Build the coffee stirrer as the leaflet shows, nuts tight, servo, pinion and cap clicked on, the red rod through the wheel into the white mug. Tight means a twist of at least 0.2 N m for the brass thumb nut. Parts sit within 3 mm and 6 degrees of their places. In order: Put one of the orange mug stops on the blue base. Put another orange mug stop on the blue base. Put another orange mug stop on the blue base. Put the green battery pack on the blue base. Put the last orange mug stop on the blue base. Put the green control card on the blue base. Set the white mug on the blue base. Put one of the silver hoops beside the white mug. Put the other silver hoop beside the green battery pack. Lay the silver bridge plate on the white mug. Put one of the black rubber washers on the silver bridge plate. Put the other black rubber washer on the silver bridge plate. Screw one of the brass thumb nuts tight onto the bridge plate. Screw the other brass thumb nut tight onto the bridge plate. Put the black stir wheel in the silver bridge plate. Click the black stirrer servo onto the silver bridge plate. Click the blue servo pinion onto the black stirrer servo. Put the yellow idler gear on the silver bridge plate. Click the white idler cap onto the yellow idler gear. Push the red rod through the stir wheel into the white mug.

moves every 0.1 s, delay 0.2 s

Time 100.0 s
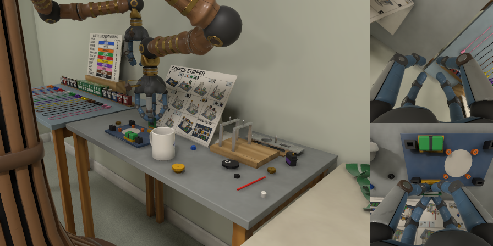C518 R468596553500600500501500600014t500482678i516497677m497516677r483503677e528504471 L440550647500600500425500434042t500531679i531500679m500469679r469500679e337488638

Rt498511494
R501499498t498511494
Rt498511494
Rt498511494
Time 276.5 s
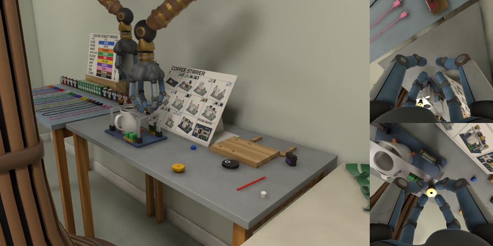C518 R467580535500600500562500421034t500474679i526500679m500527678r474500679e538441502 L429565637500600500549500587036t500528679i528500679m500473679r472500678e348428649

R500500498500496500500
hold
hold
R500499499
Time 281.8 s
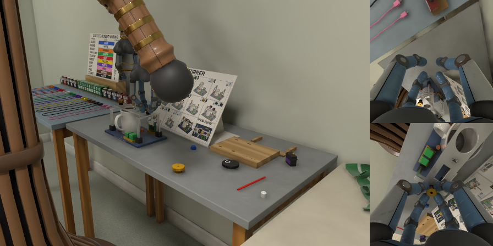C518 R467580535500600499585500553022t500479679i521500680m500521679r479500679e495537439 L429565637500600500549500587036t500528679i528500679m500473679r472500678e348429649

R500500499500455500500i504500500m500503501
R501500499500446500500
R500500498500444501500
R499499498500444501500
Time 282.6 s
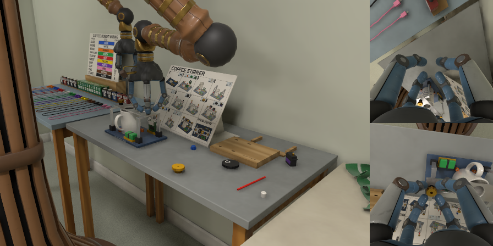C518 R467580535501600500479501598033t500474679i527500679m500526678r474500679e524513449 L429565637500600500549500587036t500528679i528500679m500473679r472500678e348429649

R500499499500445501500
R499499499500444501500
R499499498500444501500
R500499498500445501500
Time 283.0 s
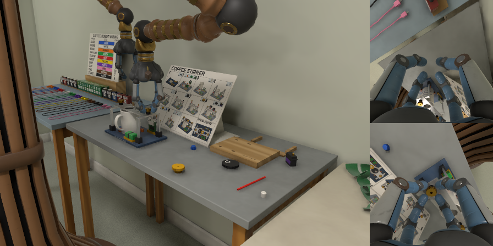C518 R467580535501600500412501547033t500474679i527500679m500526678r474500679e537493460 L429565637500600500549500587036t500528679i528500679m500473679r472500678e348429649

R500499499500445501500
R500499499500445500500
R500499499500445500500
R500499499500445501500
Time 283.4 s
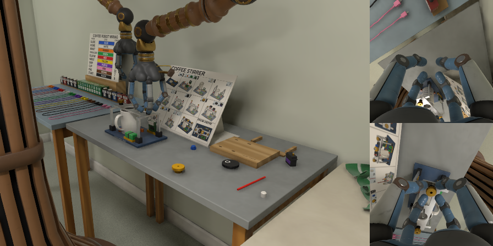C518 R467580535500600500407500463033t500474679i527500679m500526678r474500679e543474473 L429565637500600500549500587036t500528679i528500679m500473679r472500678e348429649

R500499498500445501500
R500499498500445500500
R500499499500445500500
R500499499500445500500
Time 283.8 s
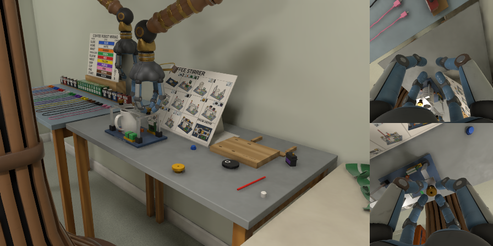C518 R467580535500600500467500406033t500474679i527500679m500526678r474500679e543456488 L429565637500600500549500587036t500528679i528500679m500473679r472500678e348429649

R500499499500444500500
R499500499499444500500
R500500499499449500500
R500499498500469501500
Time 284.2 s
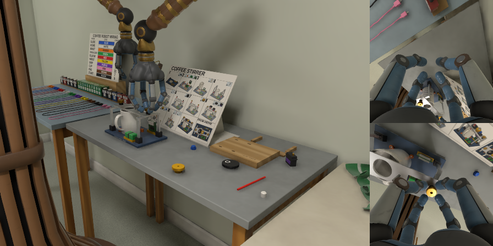C518 R467580535500600500551500414033t500474679i527500679m500526678r474500679e537439503 L429565637500600500549500587036t500528679i528500679m500473679r472500678e348428649

R500499498500490501500
hold
hold
Rt500503500i498500500m500498500r503500500
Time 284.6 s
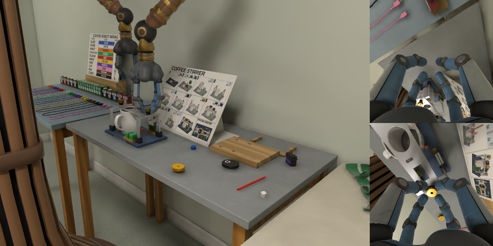C518 R467580535500600500586500449033t500474679i527500679m500526678r474500679e531431513 L429565637500600500549500587036t500528679i528500679m500473679r472500678e348428649

Rt500505500i496500500m500496500r505500500
Rt500505500i495500500m500496500r505500500
Rt500505500i495500500m500496500r505500500
Rt500505500i495500500m500495500r505500500
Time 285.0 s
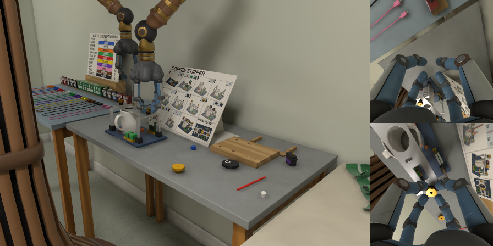C518 R467580535500600499586500448028t500476679i525500679m500524679r476500679e531431513 L429565637500600500549500587036t500528679i528500679m500473679r472500678e348428649

Rt500505500i495500500m500498500r503500500
Rt500501499i498500499m500498499r502500499
Rt500506496i491500495m500490495r511500494
Rt500512493i483500490m500482490r519500489
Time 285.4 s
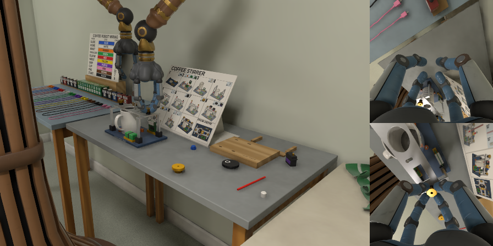C518 R467580535500600500586500448021t500481680i521500680m500522680r480500680e531430513 L429565637500600500549500587036t500528679i528500679m500473679r472500678e348428649

Rt500515491i479500487m500478487r523500486
R500500498500504500500r522500487
R500499498500522500500
R500499498500542500500
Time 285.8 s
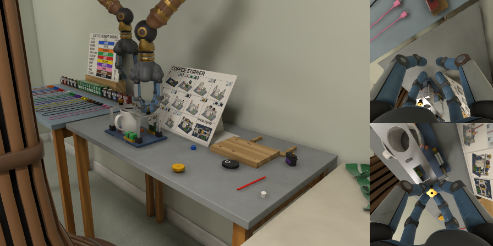C518 R467580535500600499585500447018t500482678i519500678m500520678r482500679e531431513 L429565637500600500549500587036t500528679i528500679m500473679r472500678e348429649

R500500498500551500500t500512493i482501489m498481489r519499489
R501500498501552499500t500514492i480502488m498479488r521499487
R500499498501552499500
R500499498500552500500r521498487
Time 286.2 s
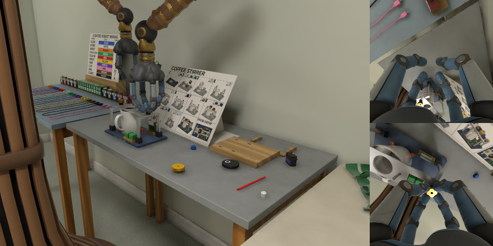C518 R467580535499600499537500407018t500482678i519499678m501520678r482501678e537440503 L429565637500600500549500587036t500528679i528500679m500473679r472500678e348428649

R500500498500552500500m498480488
R500500498500552499500
R499499498500552499500
R499499498500552500500
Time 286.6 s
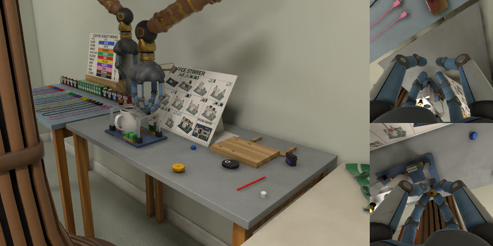C518 R467580535499600500458499409018t500482678i519499678m501520678r482500678e543456487 L429565637500600500549500587036t500528679i528500679m500473679r472500678e348428649

R499499498501552500500
R500500498500552499500
R499500499500552499500
R499499499500552500500
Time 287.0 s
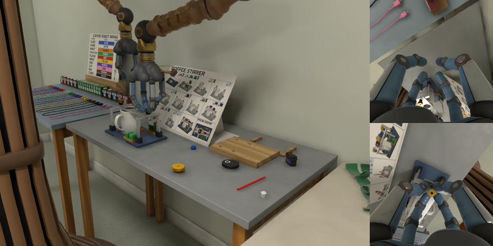C518 R467580535499600500405499468018t500482678i519500678m501520678r482500678e543473473 L429565637500600500549500587036t500528679i528500679m500473679r472500678e348428649

R499499499500552500500
R500500498500552499500
R499500499500552499500
R499500499500552500500i480502488m497480488r521498488
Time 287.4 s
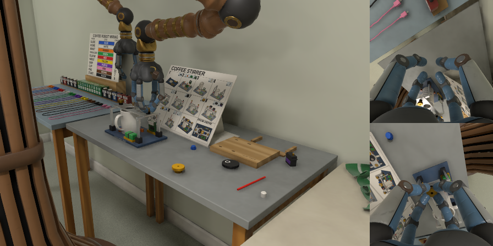C518 R467580535500600500412500547018t500482678i519500678m501520678r482500678e537492460 L429565637500600500549499587036t500528679i528500679m500473679r472500678e348429649

R499499499500552500500
R499499499500552499500
R499500499500552499500
R499500499500552499500
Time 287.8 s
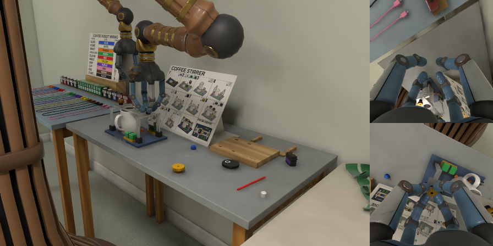C518 R467580535499600500473500596018t500482678i519500678m501520678r482500678e526510449 L429565637500600500549499587036t500528679i528500679m500473679r472500678e348429649

R499499499500552499500
R499499499500552499500
R500500499500552499500
R500500499500548499500
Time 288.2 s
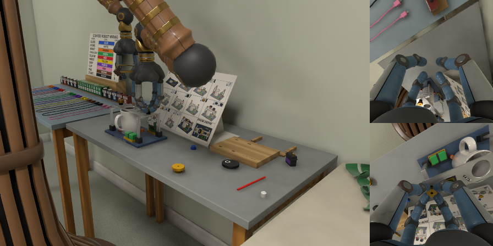C518 R467580535500600500551500586018t500482678i519500678m500520678r482500678e509527441 L429565637500600500549499587036t500528679i528500679m500473679r472500678e348429649

R499499499500530500500
hold
hold
hold
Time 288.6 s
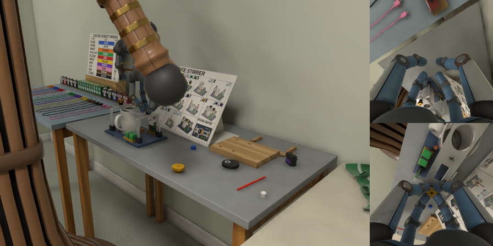C518 R467580535499600499590501544018t500482678i519500678m500520678r482500678e491539438 L429565637500600500549499587036t500528679i528500679m500473679r472500678e348429649

hold
R500499499t500507496i489501494m499489494r511499494e508496502
R500498499t500499500i499500500m500499500r501500500e512493503
Ri501500500m500501500r499500500e507496502
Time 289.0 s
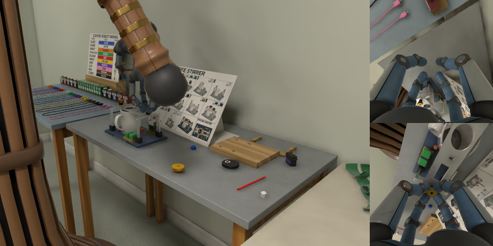C518 R467580535500600499589501545018t500482678i519500678m500520678r482500679e491539438 L429565637500600500549500587036t500528679i528500679m500473679r472500678e348429649

Rt500499500i501500500m500501500r499500500
Rt500499499i502500499m500502499r499500499
R500499498500496500500t500498499i502500499m500502499r498500499
R500500499500476500500t500494500i505500500m500505500r494500499
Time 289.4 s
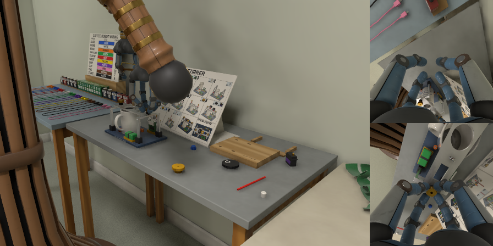C518 R467580535500600499589500545023t500480679i521500679m501522679r479500679e495537439 L429565637500600500549500587036t500528679i528500679m500473679r472500678e348429649

R500500499501455500500m500503501
R500500499501446500500i503500501m500502501r496500501
R500499498500444500500
R500499498500444501500
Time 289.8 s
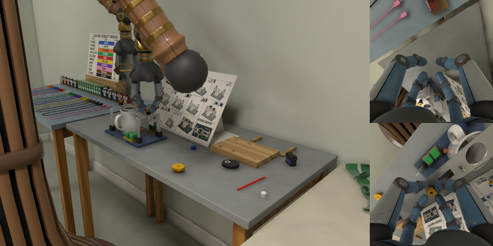C518 R467580535501600500560500580032t500474679i526500678m501525679r474500678e504531440 L429565637500600500549499587036t500528679i528500679m500473679r472500678e348429649

R499499499500444501500
R499499499500445501500
R500499499500445501500
R500499498500444501500
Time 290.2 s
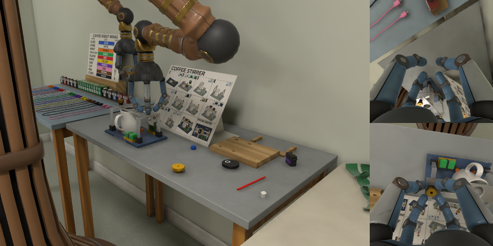C518 R467580535501600500477500597033t500473679i527500679m501526679r473500679e524513448 L429565637500600500549500587036t500528679i528500679m500473679r472500678e348429649

R500499498500445501500
R500499499500445501500
R500499499500445501500
R500499499500445500500
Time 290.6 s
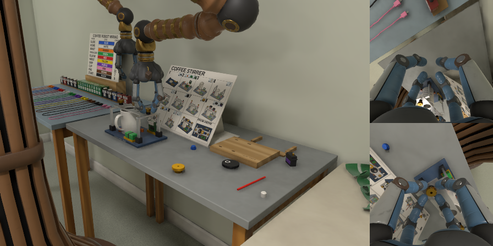C518 R467580535500600500411500546033t500473679i527500679m501526679r473500679e536494459 L429565637500600500549500587036t500528679i528500679m500473679r472500678e348429649

R500500498500445500500
R499499499500445501500
R500499499500445501500e504455533
R500499498500444500500
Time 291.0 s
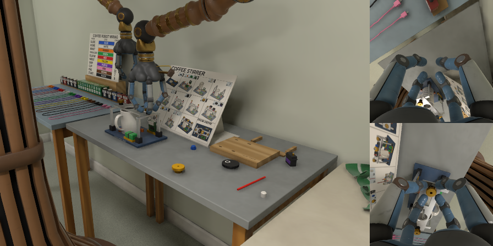C518 R467580535500600500407500463033t500473679i527500679m501526679r473500679e542475473 L429565637500600500549500587036t500528679i528500679m500473679r472500678e348429649

R500499498500445500500
R500499499500445501500
R500499499500445501500
R500499499500445500500
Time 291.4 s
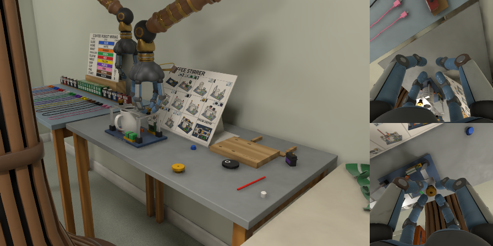C518 R467580535500600500468500405033t500473679i527500679m501526679r473500679e542456488 L429565637500600500549500587036t500528679i528500679m500473679r472500678e348428649

R500499498500445500500
R500500498499445500500
R500500499499449500500
R500499499500469501500
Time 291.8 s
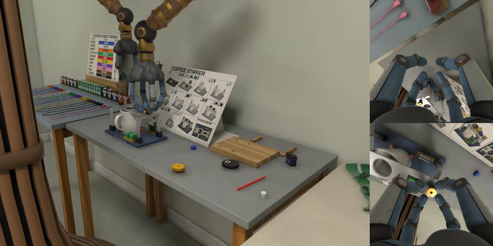C518 R467580535500600500551500414033t500473679i527500679m501526679r473500679e537439503 L429565637500600500549500587036t500528679i528500679m500473679r472500678e348428649

R500499499500490501500
R501500498500499500500
hold
Rt500502500i497500500m499497500r503500500
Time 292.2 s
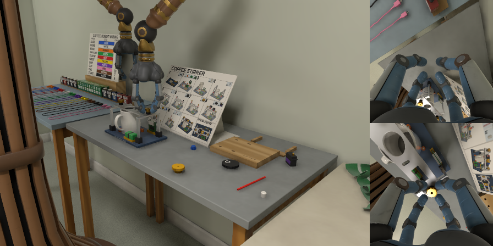C518 R467580535500600500580500440033t500473679i527500679m501526679r473500679e531431513 L429565637500600500549500587036t500528679i528500679m500473679r472500678e348428649

Rt500505500i495500500m499495500r506500500
Ri495500500m500495500
Rt500505500i495500500m500495500r506500500
Rt500505500i495500500m500494500r506500500
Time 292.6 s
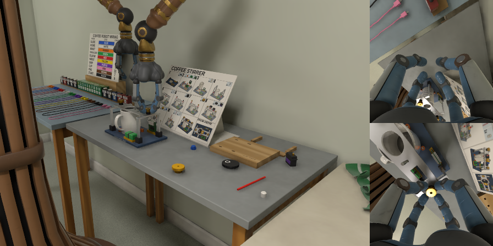C518 R467580535500600499580500439026t500477679i523500679m500523679r477500679e531431513 L429565637500600500549500587036t500528679i528500679m500473679r472500678e348428649

Rt500505500i494500499m500499499r501500499
Rt500503498i495501497m500495497r506500497
Rt500508495i487500493m500486492r515500492
Rt500510493i484500490m500482490r519500490
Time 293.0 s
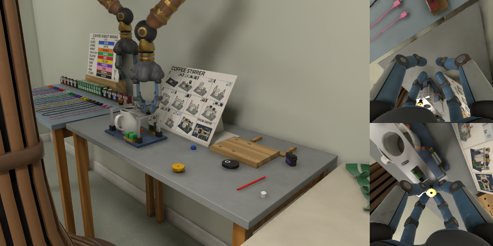C518 R467580535500600500580500439021t500480680i520500680m500521680r479500680e531431513 L429565637500600500549500587036t500528679i528500679m500473679r472500678e348428649

Ri485500491m500483491
R500499498500503500500t500509495r517500491
R499499498500521500500
R499499498500541500500i485501492
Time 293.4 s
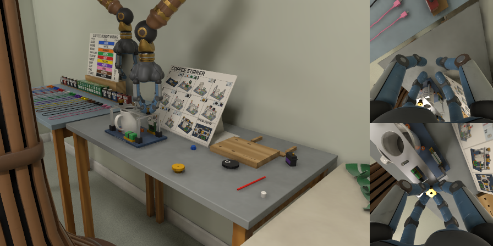C518 R467580535500600499579500439019t500481678i519499678m500519679r481500679e531431513 L429565637500600500549500587036t500528679i528500679m500473679r472500678e348428649

R500499498501549500500t500510494i484502491
R501500498501550500500t500512494i481502490m498482490r519499489
R500500499500550500500t500513492i479502488m498479488r521499487
R499499499500550499500t500514492m498478487r522499486
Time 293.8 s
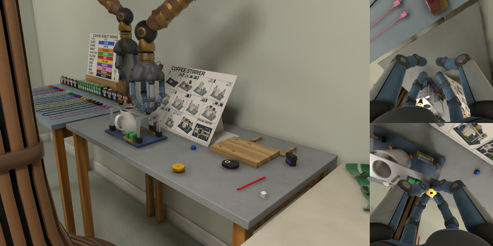C518 R467580535499600500530500404018t500481678i519499678m501519679r481501679e537440503 L429565637500600500549500587036t500528679i528500679m500473679r472500678e348428649

R499499499500550499500i479502487r522499487
R500500499501550500500
R500500498501549500500
R500499498500549500500
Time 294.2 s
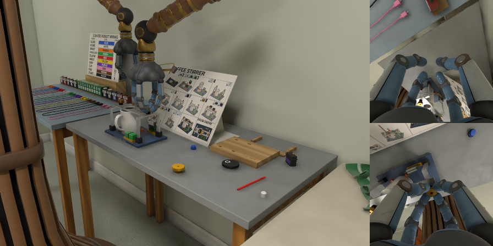C518 R467580535499600500454499411018t500481678i519499678m501519678r482501679e542455489 L429565637500600500549500587036t500528679i528500679m500473679r472500678e348428649

R499499499500550499500
R499500499500550499500
R500499498500550500500
R500499499500550500500i479503487m497478487r522497487
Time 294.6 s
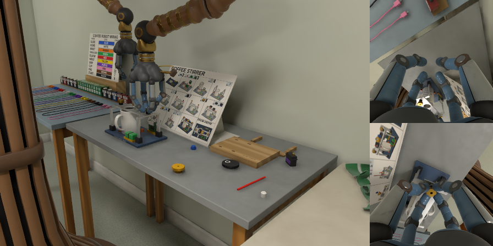C518 R467580535500600500405500469018t500481678i519499678m501519678r482501679e543472475 L429565637500600500549500587036t500528679i528500679m500473679r472500678e348428649

R499500498500550499500
R500499498500550499500
R499499499500550499500i479504487m495478487
R500499499500550499500t500511494i482505490m494481490r518495490
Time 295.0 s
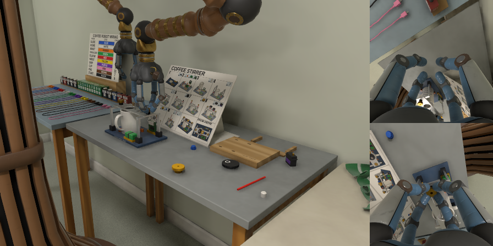C518 R467580535500600500410500545018t500481678i519498678m502519678r482502679e538489462 L429565637500600500549500587036t500528679i528500679m500473679r472500678e348428649

R500499499500550500500t500510495i484507491m493484491r516493491
R499499499500548500500t500511494i482508490m492481490r518492490
R499500499500536499500t500513493i481510489m490479488r521489487
R500500499500496500500i480509488m489479487r523487486
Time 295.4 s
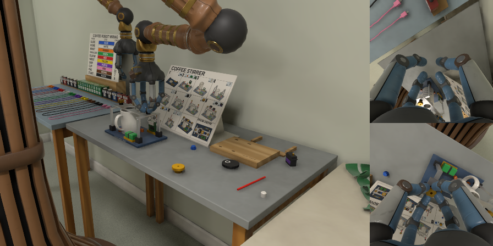C518 R467580535499600500466500594018t500481678i518496678m505518678r482505679e528507451 L429565637500600500549499587036t500528679i528500679m500473679r472500678e348428649

Rt501515492i481508489m488480488r523486486
Ri482507489m490481488
hold
Rr524486485
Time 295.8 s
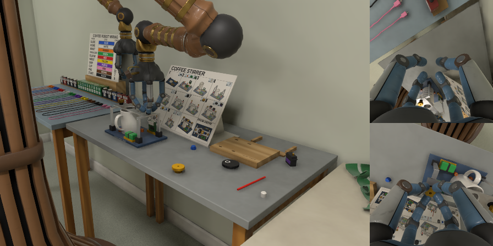C518 R467580535499600500472500596017t500480679i517499677m502517678r480504679e526510449 L429565637500600500549500587036t500528679i528500679m500473679r472500678e348429649

Rt500513493i485504492m493483490r521488488
R501499498t500505498i494502497m496493497r509496496
Rt500499500i501500500m500501500r500501500
Rr499500500
Rt500498499i501500499m500501499r498499499
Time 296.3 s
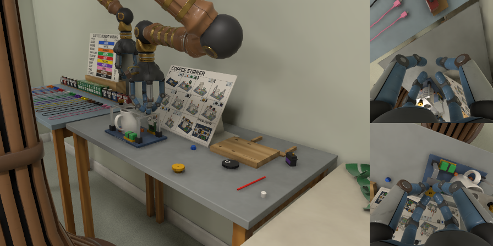C518 R467580535499600500472500596018t500480679i517500678m502518678r480504680e526510449 L429565637500600500549499587036t500528679i528500679m500473679r472500678e348429649

R500500498500498500500t500498499i501500499m499501499r498499499
R500500498500495499500t500496500i504500499m499504499r495499500
R501500498501495499500i506501500m498506500r495498500
Rm498506500r497497500
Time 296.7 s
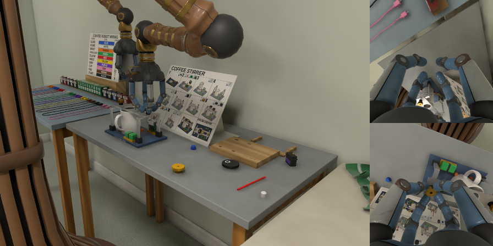C518 R467580535499600500471500596023t500478678i520499678m502520679r478505679e526510449 L429565637500600500549500587036t500528679i528500679m500473679r472500678e348429649

R499500499500500500500t500499500i503500501m499503501r499497500
Ri501500501
Rt500502500r502498500
R500499499t500505500i496500500m500495500r505499500
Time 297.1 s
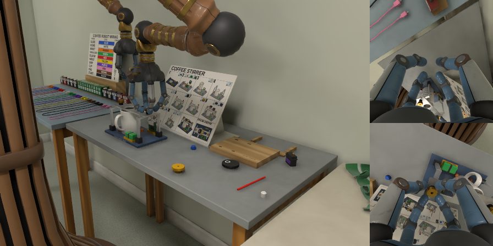C518 R467580535500600500467500594032t500474679i526500678m500526678r474502679e527509450 L429565637500600500549500587036t500528679i528500679m500473679r472500678e348429649

hold
Rt500505500i495500500m500494500r505500500
Rt500505500i496500500m500494500r505500500
Rt500505500i495500500m500494500r506500500
